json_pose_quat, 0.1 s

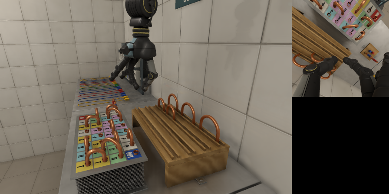R 697 -26 218, -3 4 -100, -59 81 5, 15, tips 0 -20 176, 30 124 157, 0 18 179, -30 122 159. Camera 512 -628 382, 31 89 -32, 94 -33 -2
{"arm": {"position": [0.697, -0.026, 0.218], "rotation": [0.008, 0.308, -0.951, -0.024], "gripper": 0.015, "thumb": [0.000, -0.020, 0.176], "index": [0.030, 0.124, 0.157], "middle": [0.000, 0.018, 0.179], "ring": [-0.030, 0.122, 0.159]}}

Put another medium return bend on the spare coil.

{"arm": {"position": [0.710, -0.023, 0.213], "rotation": [0.006, 0.378, -0.926, -0.014], "gripper": 0.016, "index": [0.030, 0.125, 0.157], "middle": [0.000, 0.018, 0.178], "ring": [-0.030, 0.126, 0.156]}}
